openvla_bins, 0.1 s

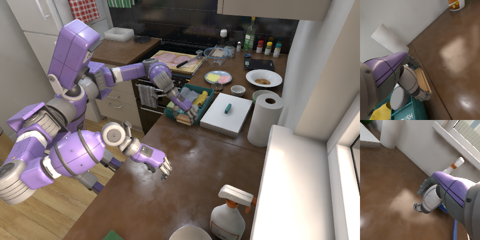R -76 183 737, 13 76 64, 97 3 -24, 28, tips 15 25 124, 21 69 125, 4 69 125, -13 69 121. L 21 -5 1027, 9 72 68, -87 -27 40, 78, tips 15 0 124, 21 -93 125, 4 -93 125, -12 -93 121. Base. Camera 754, -5 -75 -66

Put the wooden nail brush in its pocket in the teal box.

128 128 128 128 128 128 76 128 128 128 128 128 128 128 128 128 128 128 128 127 124 125 128 133 133 169 128 128 128 128 128 128 128 128 128 128 128 128 128 128 128
